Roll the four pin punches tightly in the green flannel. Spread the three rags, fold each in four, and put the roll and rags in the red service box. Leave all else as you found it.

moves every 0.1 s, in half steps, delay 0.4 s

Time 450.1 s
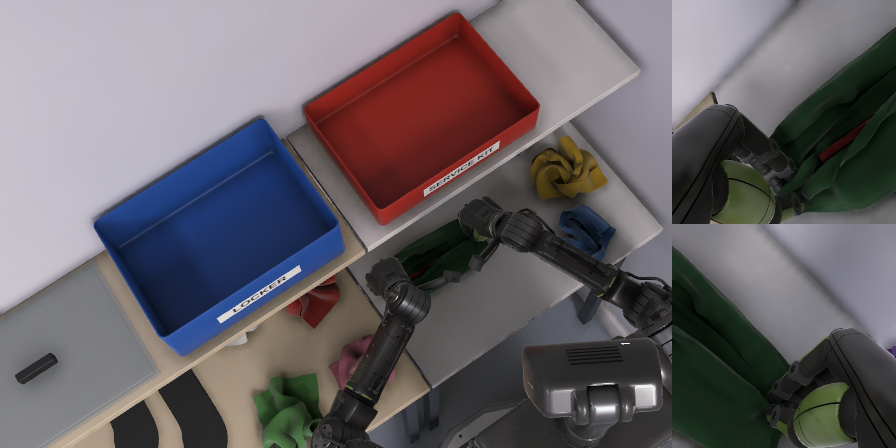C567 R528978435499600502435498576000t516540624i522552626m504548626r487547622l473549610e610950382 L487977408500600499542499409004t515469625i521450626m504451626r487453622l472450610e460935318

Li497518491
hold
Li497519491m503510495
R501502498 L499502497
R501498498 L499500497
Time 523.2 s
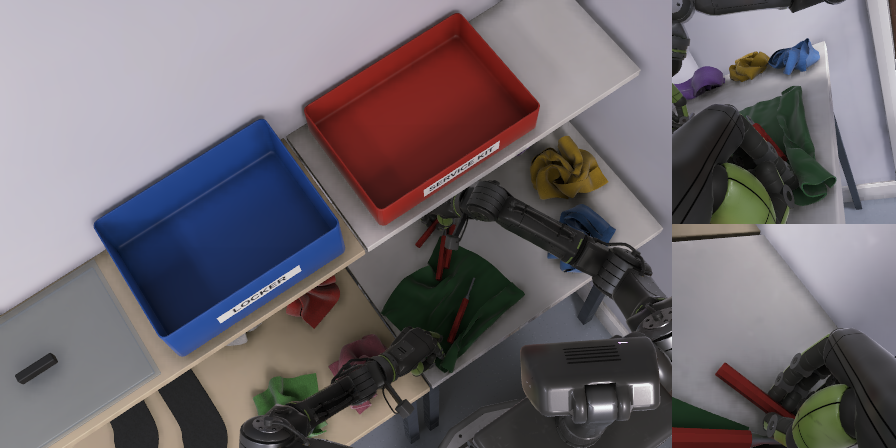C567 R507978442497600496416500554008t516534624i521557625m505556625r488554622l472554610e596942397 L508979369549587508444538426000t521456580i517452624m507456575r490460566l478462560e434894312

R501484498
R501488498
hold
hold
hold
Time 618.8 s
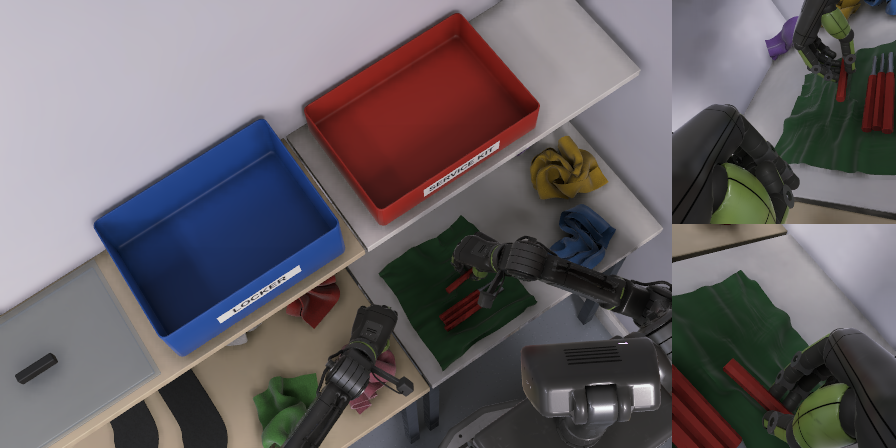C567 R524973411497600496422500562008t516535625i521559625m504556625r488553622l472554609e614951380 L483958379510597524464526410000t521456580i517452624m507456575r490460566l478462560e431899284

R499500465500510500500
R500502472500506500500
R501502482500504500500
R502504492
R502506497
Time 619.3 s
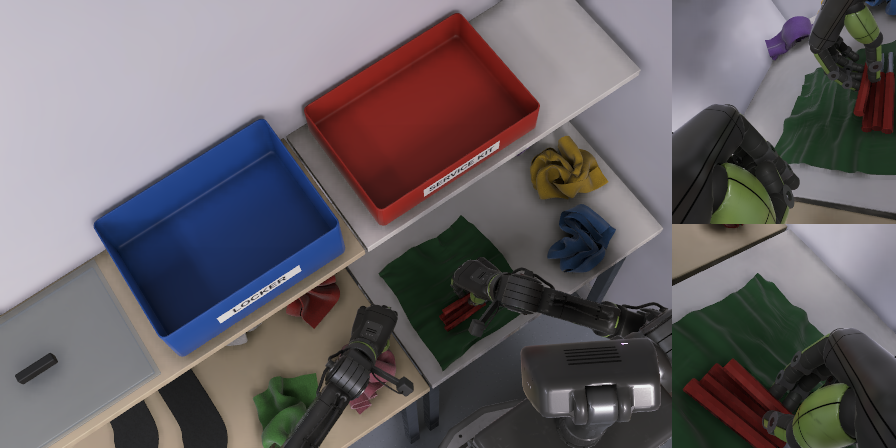C567 R523972397496600497431500572008t516535625i521559625m504556625r488553622l472554609e611955371 L483958379510597524464526410000t521456580i517452624m507456575r490460566l478462560e431899284

R503506499
R503504499
L503498499
hold
hold
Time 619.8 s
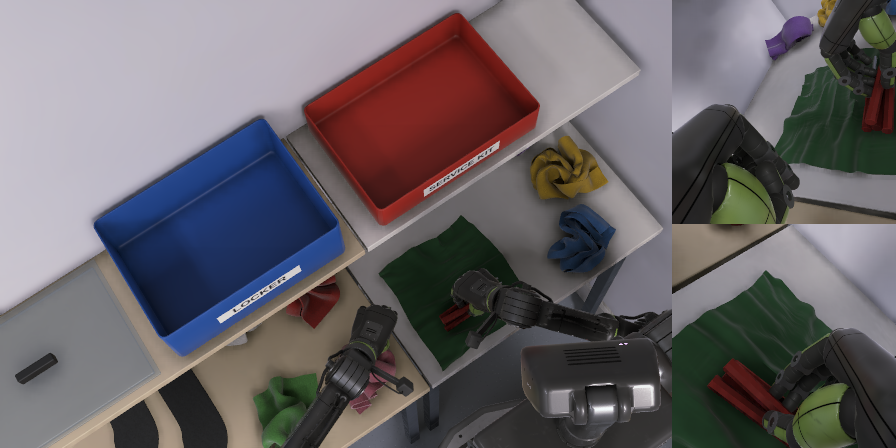C567 R523974393496600497434500575008t516535625i521559625m504556625r488553622l472554609e611956367 L483958379510597524464526410000t521456580i517452624m507456575r490460566l478462560e431899284

R502496501500498500500
R502496501502494497500
R503498499502492497500
R504498497502492497500
R503498499503494499500
R501500498
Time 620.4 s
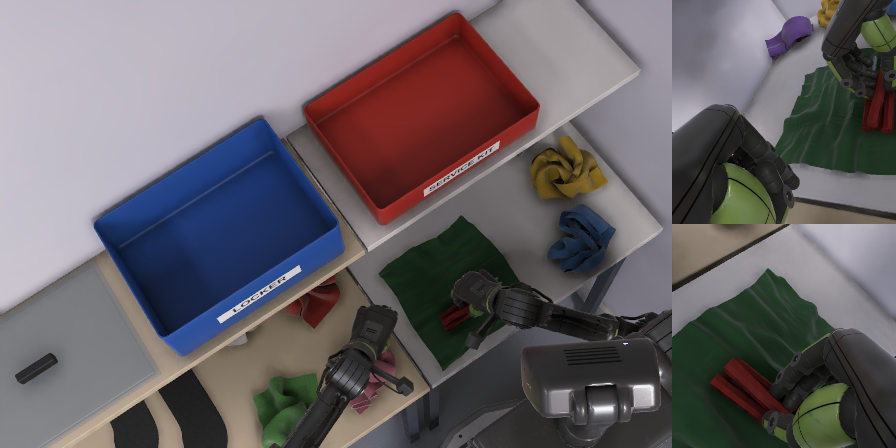C567 R523975393496600497433500575008t516535625i521559625m504556625r488553622l472554609e611956367 L483958379510597524464526410000t521456580i517452624m507456575r490460566l478462560e431899284

R501502498500498500500
hold
R503500499
hold
hold
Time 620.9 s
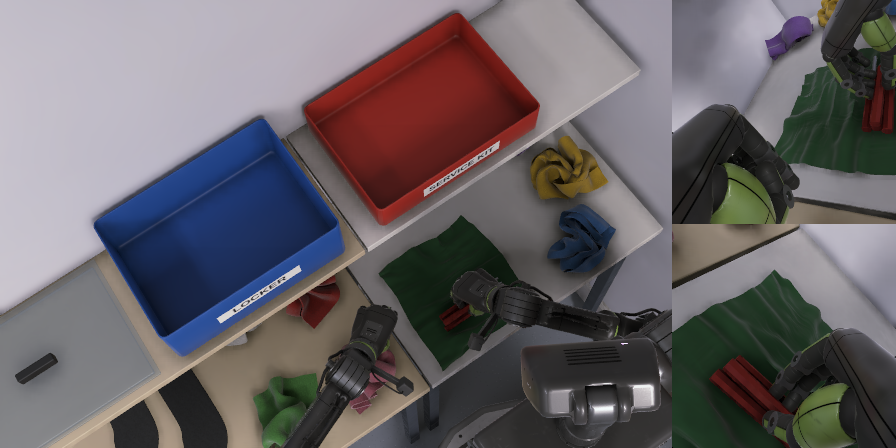C567 R523975393499600499429500570008t516535625i521559625m504556625r488553622l472554609e611956369 L483958379510597524464526410000t521456580i517452624m507456575r490460566l478462560e431899284

hold
hold
R503500499t500512496i499493498r500498499l500499500
Rt500504499i500498500m500499500r500499500l500499500
R502500497501500498500t500499500i500501500m500501500r500501500l500501500
Rt500497500i500503500m500503500r500504500l500504500
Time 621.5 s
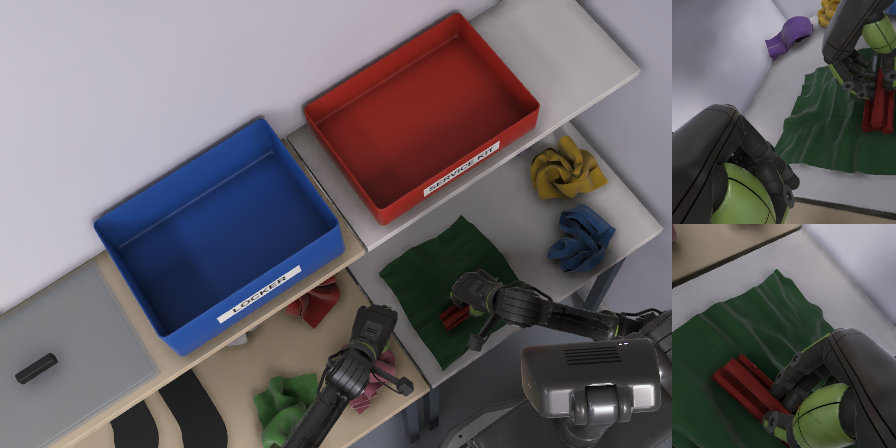C567 R523975393499600499429500570008t516535625i521559625m504557625r488553622l472554609e612956369 L483958379510597524464526410000t521456580i517452624m507456575r490460566l478462560e431899284

R502500497501500498500t500496500i500504500m500504500r500505500l500506500
hold
Ri500503500m500503500
hold
Ri500502500
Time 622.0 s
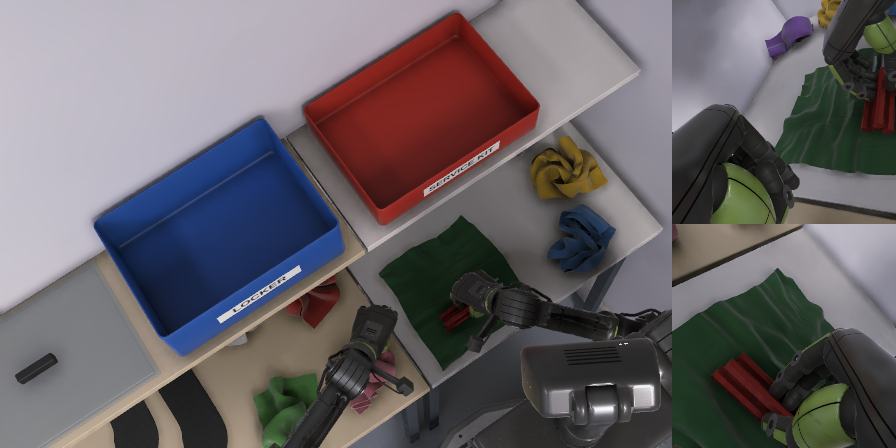C567 R523976393500600499429500570012t516533625i521561626m504559625r488555622l472556609e611956369 L483958379510597524464526410000t521456580i517452624m507456575r490460566l478462560e431899284

Rm500501500
hold
hold
Rt500501499i501500499
Rm500499500
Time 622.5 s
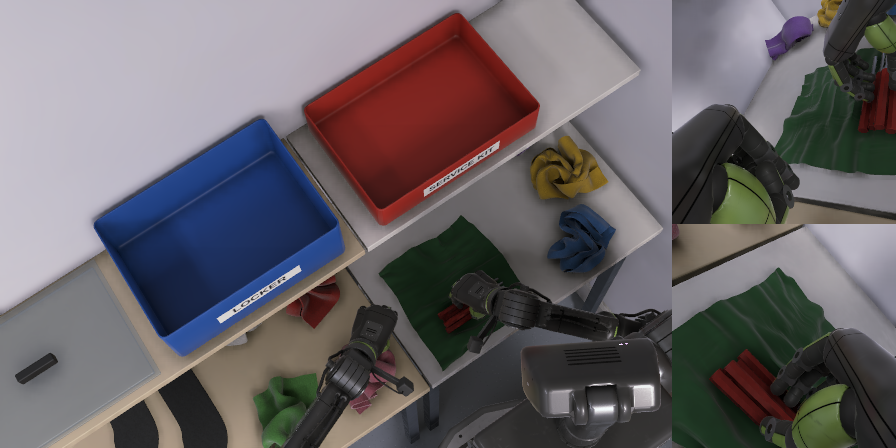C567 R523976393500600500429500570018t516530625i521565626m504562625r488558622l472560609e611956368 L483958379510597524464526410000t521456580i517452624m507456575r490460566l478462560e431899284

Ri500499500
R503500499i500498501
hold
Ri500498500
Rt500501500i499498499m500499500
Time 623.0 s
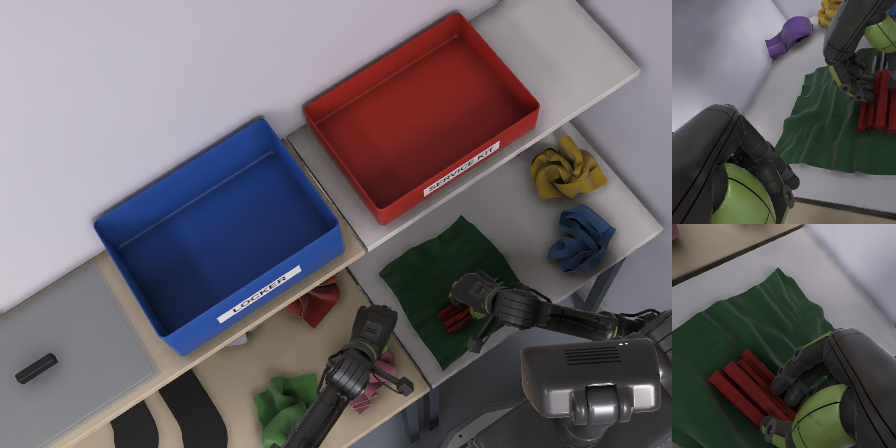C567 R523975393500600500429500570019t516530624i522565625m503563625r488558622l472560609e611956368 L483958379510597524464526410000t521456580i517452624m507456575r490460566l478462560e431899284

Ri499497499
hold
hold
R503496502t500502500
R503492502
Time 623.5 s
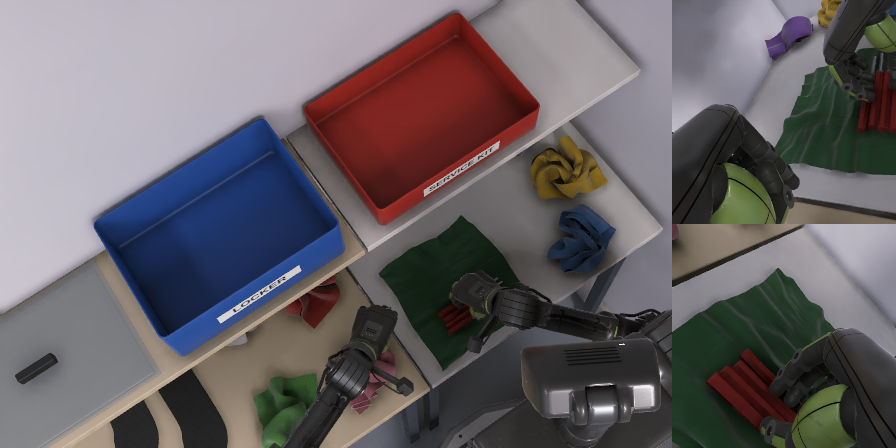C567 R523975393500600500429500570018t516529625i521563625m503562625r488558622l472560609e611956368 L483958379510597524464526410000t521456580i517452624m507456575r490460566l478462560e431899284

R503486499
R501482498502500501500t499500500m500501500r500505500l500505500
R501480498i500501500
R503480499r500504499
R502484501
R502490501
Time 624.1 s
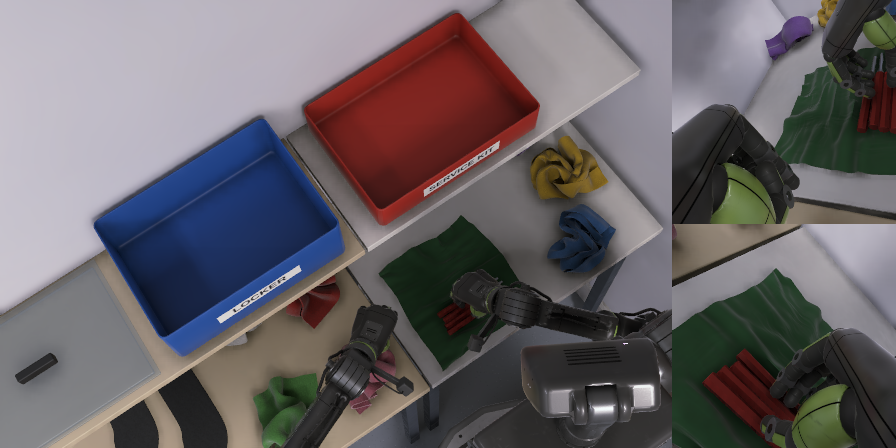C567 R523974393500600499429501570015t516531625i521561625m503561625r488558622l472560609e611956369 L483958379510597524464526410000t521456580i517452624m507456575r490460566l478462560e431899284

hold
hold
hold
Lt500500504i499495502m500501502
Lt499504522i499479504m499498515r500501508l500501502
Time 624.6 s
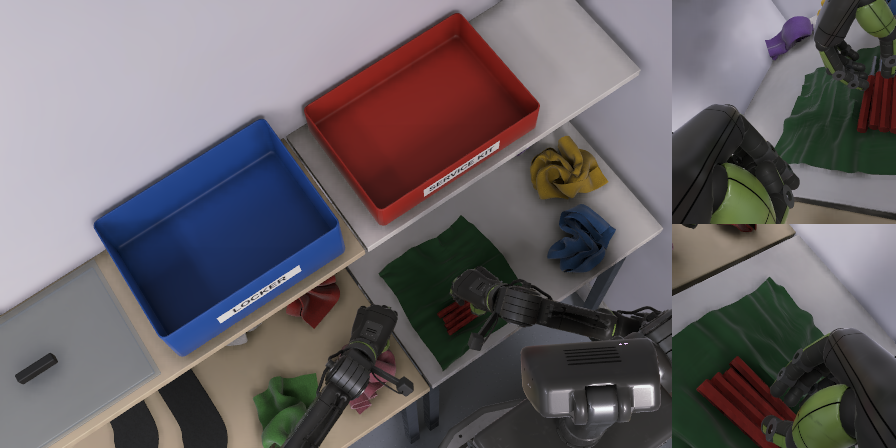C567 R523970393500600500429500570016t516531625i521562625m503562625r488562621l472565609e609956370 L483958379510597524464526410000t521456580i517452624m507456575r490460566l478462560e431899284

Lt496524541i500462504m498484537r499498529l501501519
Lt495548538i503455500m497451546r498469552l498484542
Lt495551521i504460497m499442534r498442547l494449544
Lt498532505i504475495m500460514r499441526l494438524
Lt499515498m500480501r499460504l496452502
Lt500506499m500491500r500482498l499478494
Ll500491496
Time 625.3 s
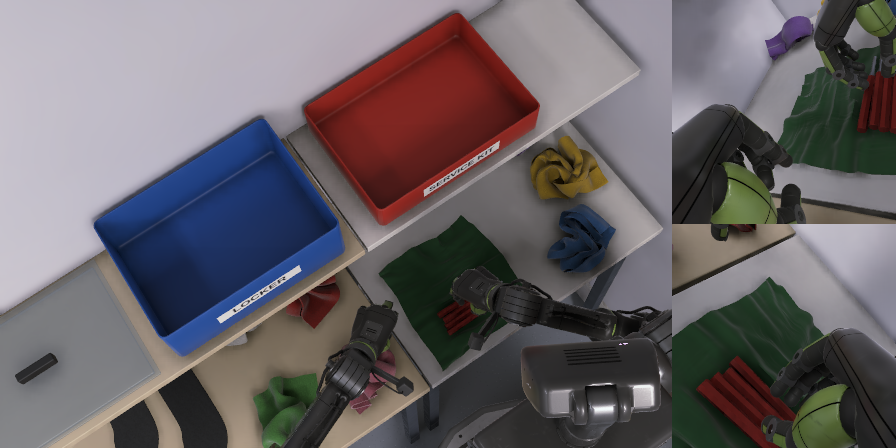C567 R523970393500600500429500570016t516531625i521562625m503562625r487563621l472565609e609956370 L483958379510597524464526410031t517476620i517419629m504441612r489458597l478463581e431899284

Lm500497500
B498500500
Ll500499499 B489500500
B475500500
B461500500
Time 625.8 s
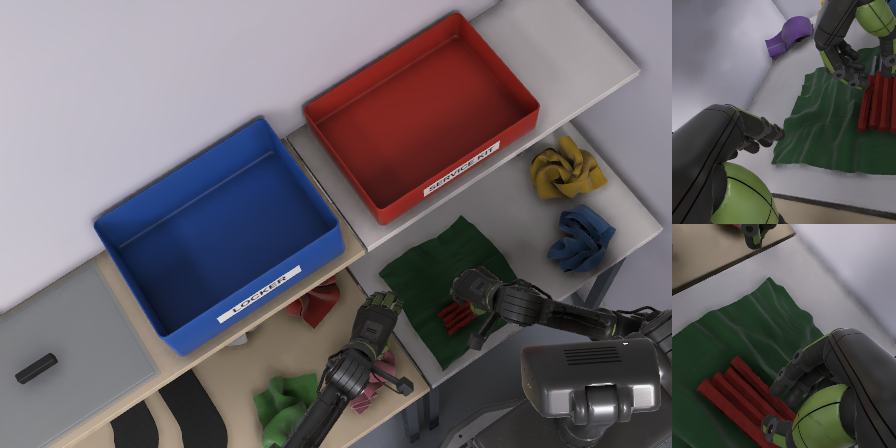C567 R523970393500600500429500570016t516531625i521562625m503562625r487563621l472565609e609956370 L483958379510597524464526410096t515511623i521398625m504395626r488395622l472399604e431899284

B452500500
B451500500
R500498500 B459500500
B474500500
B490500500
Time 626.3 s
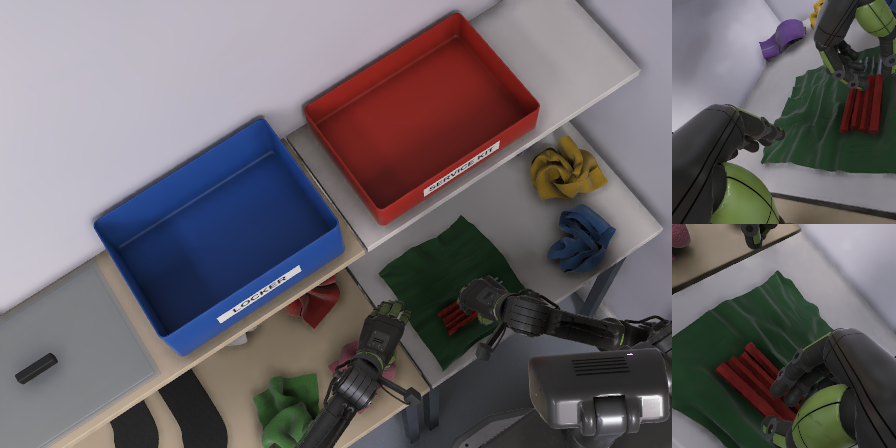C567 R528970386500600500429500570016t515531625i521562625m503562625r487563621l472565609e615956361 L488959372511597523464526410096t515512623i521398625m504394626r488394622l472399604e436899275

hold
hold
hold
hold
hold
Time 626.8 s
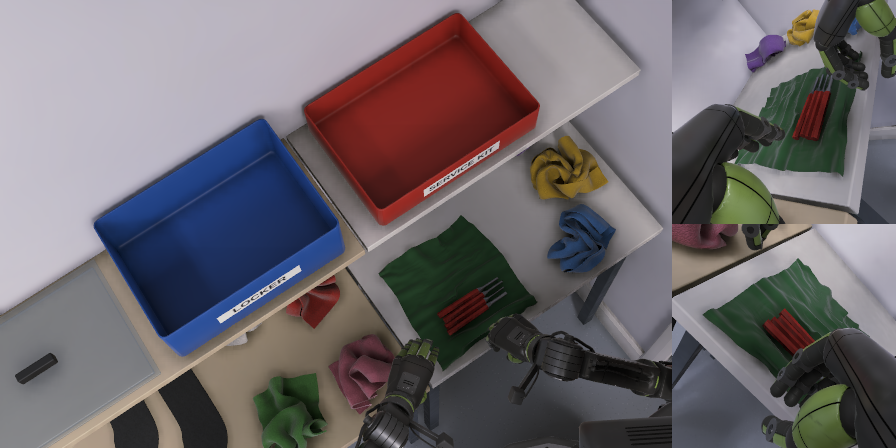C567 R539969368500600501429499570016t515531625i521562625m503562625r487563621l472565609e624956346 L499958355510596524464526411096t515512623i521398625m504394626r488394622l473399604e446899260

hold
hold
hold
hold
hold
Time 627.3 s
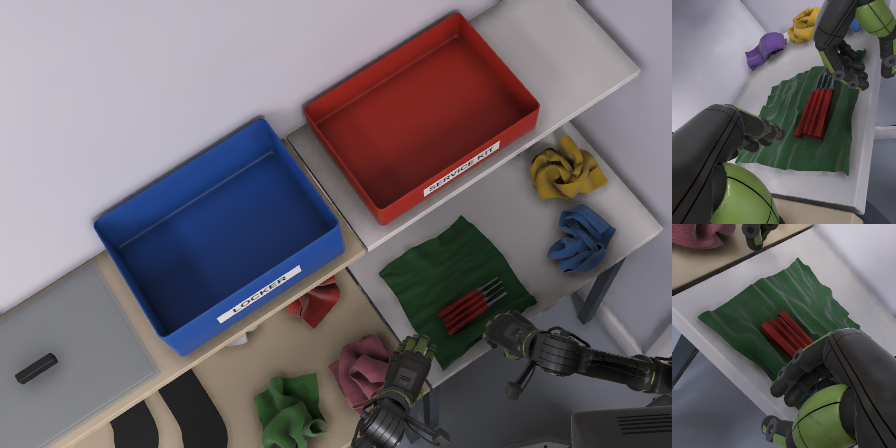C567 R538970370500600500429500570016t515531625i521562625m503562625r487563621l472565609e624956347 L498958356510597524464526410096t515512623i521397625m504394626r488394622l473399604e446899261

hold
hold
hold
hold
hold
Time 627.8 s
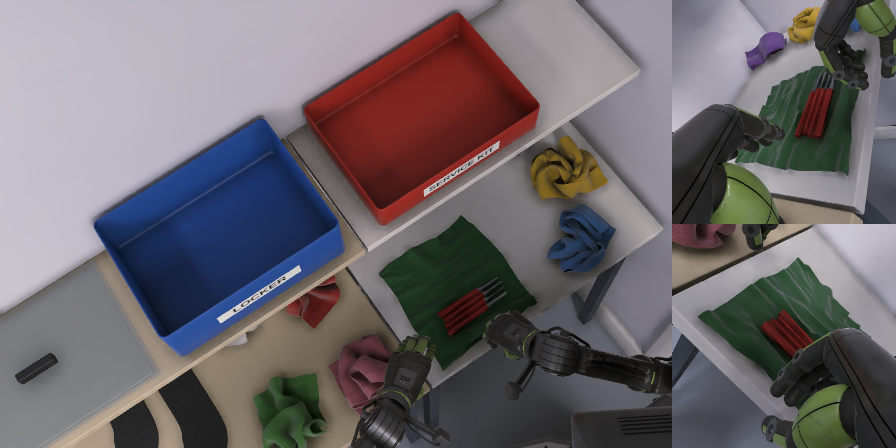C567 R538970370500600500429500570016t515531625i521562625m503562625r487563621l472565609e624956347 L498958356510597524464526410096t515512623i521397625m504394626r488394622l473399604e446899261

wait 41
R508498502504500505500t500497500i500503500m501503500r500504500l501504500 L505500498503496499500t500494502i500503501m500503500r500503500l500503502
R515498506508502507500t500485500i500515500m501515500r500511500l501515500 L511504497507490499500t500484502i500512501m500512500r500512500l500510505
R522496510512502511500t500474500i500527500m500522500r500525501l500526499 L516508495511482501500l500510505
R526494515516502516500t500476500r500522501l499520499 L518508496515476502500t500490500i500509499m500511500r500511500l500504502
R530496517518502517500m500515500r500517500l501510499 L520508497518476501500t500499500i500497500m500499500r500504500l500501500
R530496517518502517500l501502499 L519510499516476500500t500493500i500502500m500502500r500504500l500501500
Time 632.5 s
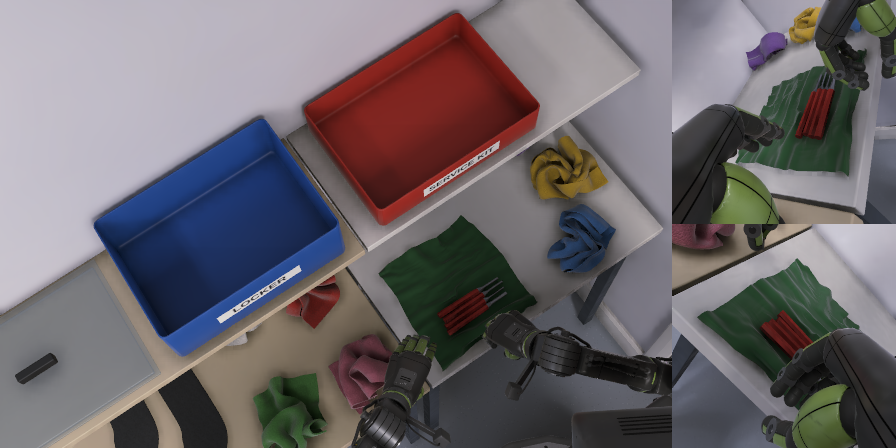C567 R539970370499600501429498570017t515530625i521563625m504563625r487563621l472565609e625956346 L499959356510596525465527410096t515511623i521397625m504394626r488394622l472398603e446900260

R528496516518504517500l501502499 L519510499515476502500t500498500i500501500
R526498515518504517500l500503499 L520510497517476503500t500492500i500506500m500504500
R528498516518502517500l500501500 L520510497517476503500t500490500i500506500m500504500
R527496517519502515500 L519510499516476500500t500501500i500499500m500501500
R527498517519502515500l499500500 L519510499516476500500t500507499i500498499m500501499l501502501
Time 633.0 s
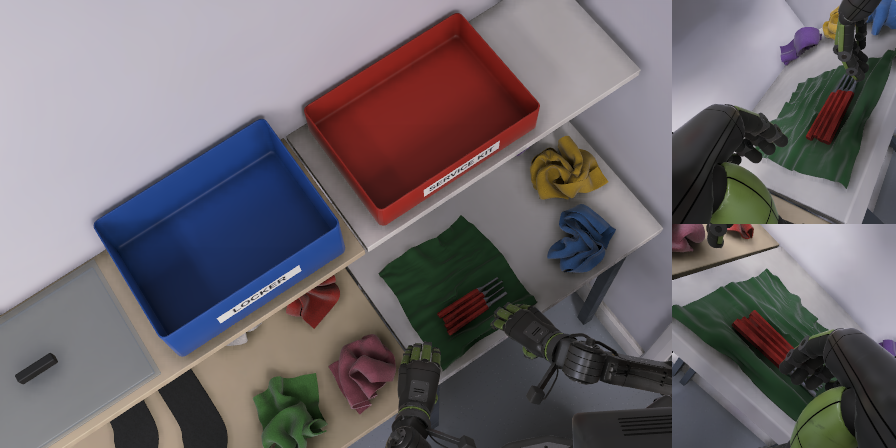C567 R545969375485598516432479570070t515504625i521590625m504588626r487590622l473590609e640953343 L503961356504592538484538409076t515496625i521406626m504405626r488408622l472407608e453915254

R526498515516502516500l500501500 L519510499515476502500
R526498515516504516500 L519510499515476502500
R527498517518504517500 L519512499517476503500t500502500l500499500e555548492
R525498516518502517500 L520512497517476503500
R523500515516502516500e513490448 L519510499515478502500
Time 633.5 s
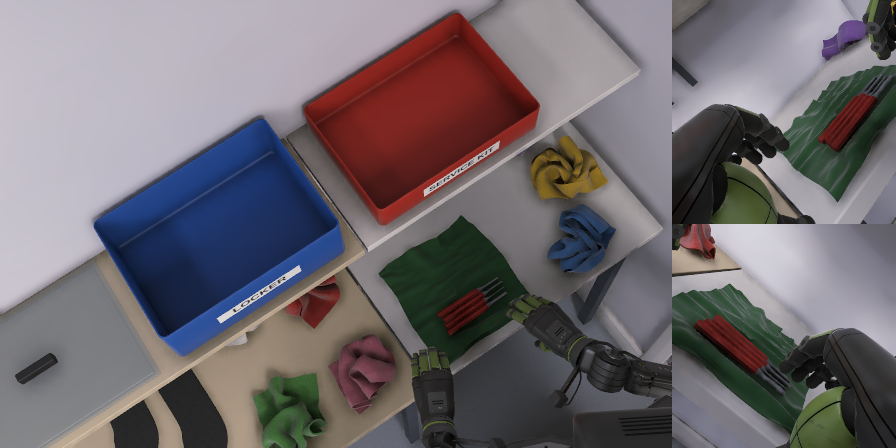C567 R551968380471590532439457566072t515503625i521590625m504590626r487591622l473591608e655948336 L508964356494585552504552415067t515491625i521411626m504409625r488410622l472408608e465932249

R520500513514502512500e504496452 L513508501512482500500
R515500511511502509500e497500457 L509506500509486500500
L504504500
hold
R499500502 L500500500500500500500
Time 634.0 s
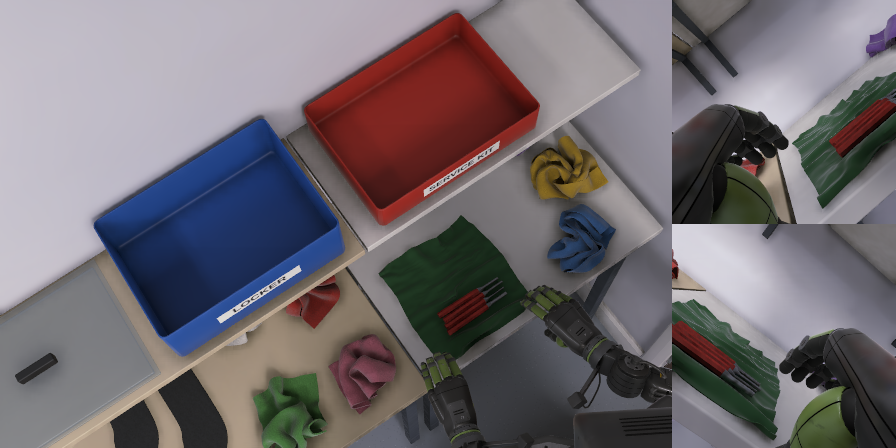C567 R558968385459578547448438559072t515503625i521590625m504590626r487591622l473591608e663944323 L513967356480577561522564426072t515497624i521410625m504410625r488410622l473408608e481945247

hold
hold
hold
hold
hold
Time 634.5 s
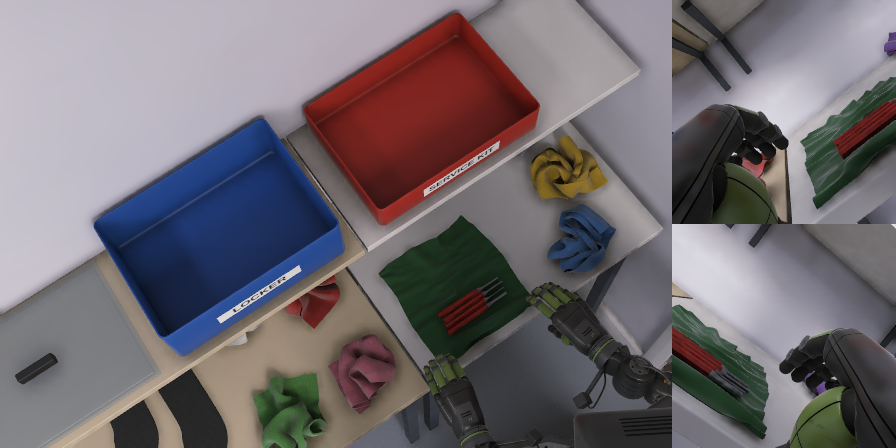C567 R560968386456574551451433556072t515503625i521590625m504590626r487591622l473591608e662944318 L514968356476574563526567431072t515497624i521410625m504410625r488410622l473408608e485948247

R497498501 L496500503
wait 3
R498508503 L501506503500498500500
R497516505502500501500 L502514505502498501500
R497524510503500502500 L500524509502496501500
R496532511 L500532509503496499500
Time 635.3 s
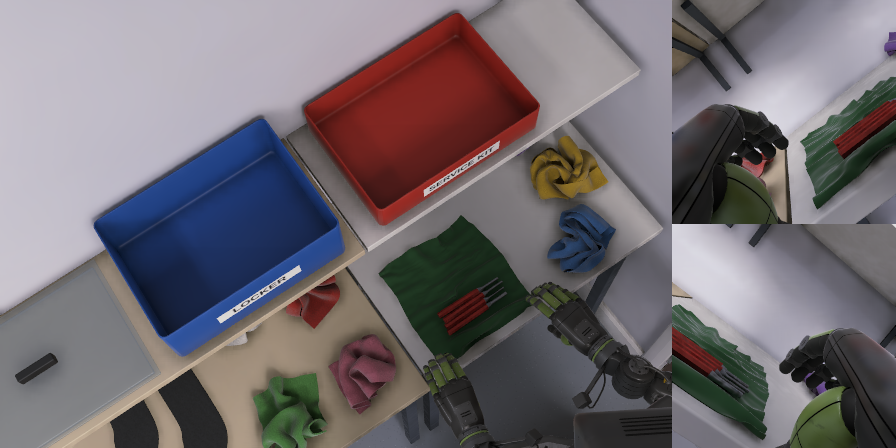C567 R560968386456574551451433556072t515503625i521590625m504590626r487591622l473591608e662944318 L514968357476574563526567430072t515497624i521410625m504410625r488410622l473408608e485948247

R496534511501500503500 L500534512504496500500
R496534511503500504500 L500534512503496502500
R496534511503500502500 L500534512503494502500
R496534511 L500534509
R497528510502500501500 L500526509502496501500
